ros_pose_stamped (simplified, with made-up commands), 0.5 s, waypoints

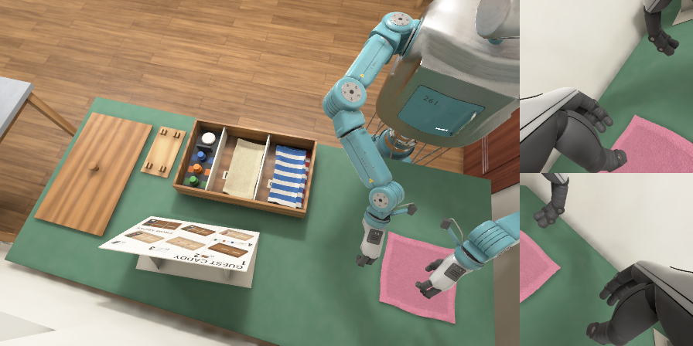R 656 -45 153, 3 1 -100, 98 20 3, 39, tips 15 20 124, 21 74 125, 4 74 125. L 651 139 153, 3 -1 -100, -99 15 -3, 40, tips 15 -19 125, 21 -74 125, 4 -74 125. Base. Camera 883 -242 1063, -31 -21 -93, -46 89 -4
right_pose: {position: {x: 0.6563, y: -0.0446, z: 0.1525}, orientation: {x: 0.633, y: 0.774, z: 0.012, w: 0.007}}
right_gripper: {position: 0.0393}
right_thumb: {thumb_x: 0.0147, thumb_y: 0.0198, thumb_z: 0.1245}
right_index: {index_x: 0.0213, index_y: 0.0740, index_z: 0.1254}
right_middle: {middle_x: 0.0039, middle_y: 0.0740, middle_z: 0.1252}
left_pose: {position: {x: 0.6509, y: 0.1390, z: 0.1530}, orientation: {x: -0.652, y: 0.758, z: -0.014, w: 0.006}}
left_gripper: {position: 0.0398}
left_thumb: {thumb_x: 0.0152, thumb_y: -0.0194, thumb_z: 0.1246}
left_index: {index_x: 0.0212, index_y: -0.0741, index_z: 0.1254}
left_middle: {middle_x: 0.0041, middle_y: -0.0742, middle_z: 0.1254}
base: {forward: 0.0000, left: 0.0000, turn_left: 0.000}

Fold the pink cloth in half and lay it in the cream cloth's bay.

right_pose: {position: {x: 0.6563, y: -0.0450, z: 0.1525}, orientation: {x: 0.633, y: 0.774, z: 0.012, w: 0.007}}
right_gripper: {position: 0.0396}
right_thumb: {thumb_x: 0.0148, thumb_y: 0.0191, thumb_z: 0.1245}
right_index: {index_x: 0.0212, index_y: 0.0741, index_z: 0.1254}
right_middle: {middle_x: 0.0039, middle_y: 0.0733, middle_z: 0.1252}
left_pose: {position: {x: 0.6507, y: 0.1391, z: 0.1529}, orientation: {x: -0.652, y: 0.758, z: -0.011, w: 0.009}}
left_thumb: {thumb_x: 0.0153, thumb_y: -0.0191, thumb_z: 0.1246}
left_index: {index_x: 0.0212, index_y: -0.0742, index_z: 0.1253}
left_middle: {middle_x: 0.0041, middle_y: -0.0743, middle_z: 0.1253}
base: {forward: -0.0176, left: 0.0284, turn_left: 0.153}
